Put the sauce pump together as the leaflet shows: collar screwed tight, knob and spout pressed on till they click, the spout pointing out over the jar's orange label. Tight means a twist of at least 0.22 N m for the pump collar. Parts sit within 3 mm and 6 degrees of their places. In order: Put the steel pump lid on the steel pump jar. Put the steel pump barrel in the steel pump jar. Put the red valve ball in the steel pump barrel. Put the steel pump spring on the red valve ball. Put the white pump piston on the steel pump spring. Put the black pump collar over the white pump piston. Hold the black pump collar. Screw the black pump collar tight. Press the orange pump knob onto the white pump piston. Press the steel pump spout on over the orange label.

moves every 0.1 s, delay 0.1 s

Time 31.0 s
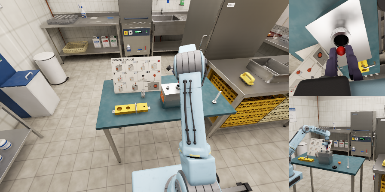C544 R564634415499600501489501401016e539559341

hold
R500505500
R499510499
R499512498
R499511498
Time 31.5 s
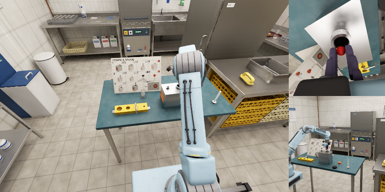C544 R564637415499600501489501401016e539560342

hold
R499502500500500500515
hold
hold
hold
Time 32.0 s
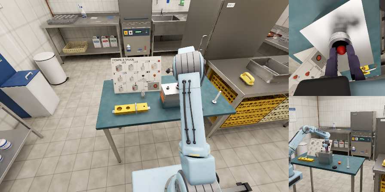C544 R564639415499600501489501401022e539560342

hold
hold
hold
hold
hold
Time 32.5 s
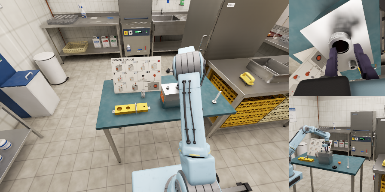C544 R564639415499600501489501401031e539560342

hold
hold
hold
R492492504500495500500
R482485507500488500500
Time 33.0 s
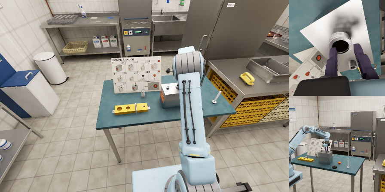C544 R564639415499600501489501401031e539560342

R467487508500478500500
R455493509500470500512
R449499510500468500500
R448502510500467500500
R449505509500467500500
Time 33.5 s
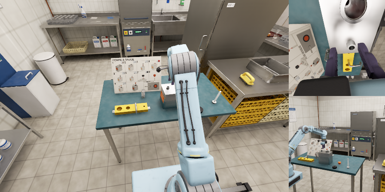C544 R542634420499600500538501408043e532562343

R449509509500467500500
R451515509500467500500
R452519509501467500500
R454524508501467500500
R457527508500467500500
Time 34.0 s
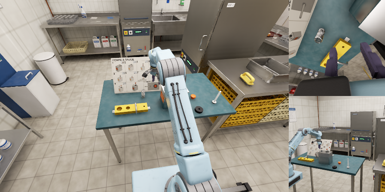C544 R517640425499600500583500444043e524569347

R458530508500467500500
R461532507501468500500
R471530505501473500500
R483526503501479500500
R492515502501488501500
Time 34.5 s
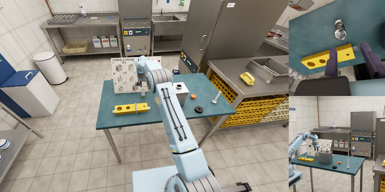C544 R495658430500600500600500505043e515587354

R498504500
R500500500500500500500
hold
hold
R501508500
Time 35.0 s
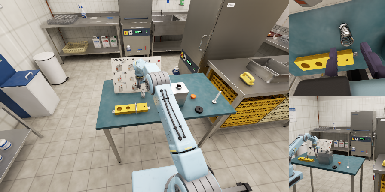C544 R494660430500600501599500511043e515587354

R502516501
R502520501
R502516500500500500495
R502510500
R503505501
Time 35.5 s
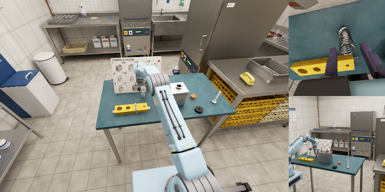C544 R495667430500600500599500511042e515591355

hold
hold
R500499500500500500496
hold
R500500500500500500466
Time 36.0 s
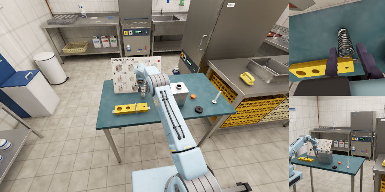C544 R495668430500600500599500511034e516591356

hold
hold
hold
hold
hold
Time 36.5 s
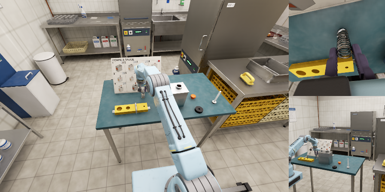C544 R495668430500600500599500511028e516591356

R505487499
R510472497
R518460495
R523456494
R525455494500500500500
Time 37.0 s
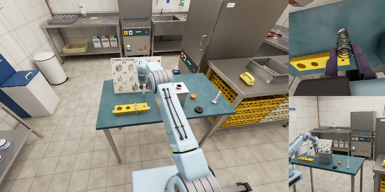C544 R501656429500600501599500511028e520579352

R525455494
R525455494
R526455493
R529458492
R533461492
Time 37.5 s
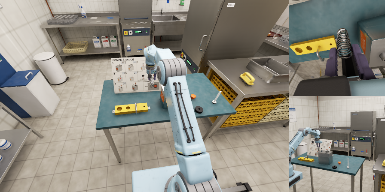C544 R514633425499600501599500511028e527567346

R539468490
R544476489
R547484488
R549489487500500500500
R550493487
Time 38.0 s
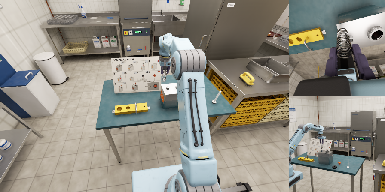C544 R539617418499600501599501511028e541554336

R548498487
R540506489
R530511492
R515508496500500500500
hold
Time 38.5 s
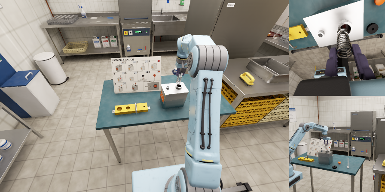C544 R560619412499600501599501511028e550551333

R500500500
hold
hold
hold
R501502500501500500500
R501505500
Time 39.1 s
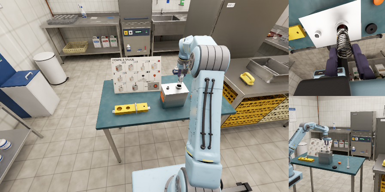C544 R560619412499600501599501511028e550550333

R501507500501500501500
R500509500
R500510500
R499513500
R500522500
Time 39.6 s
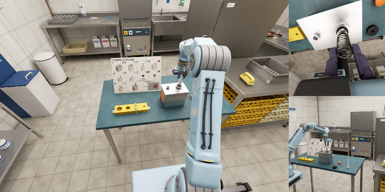C544 R560624412498600502599501511028e550551333

R500530500
R500531500
R500527500
R500515500
R499505499500500500515
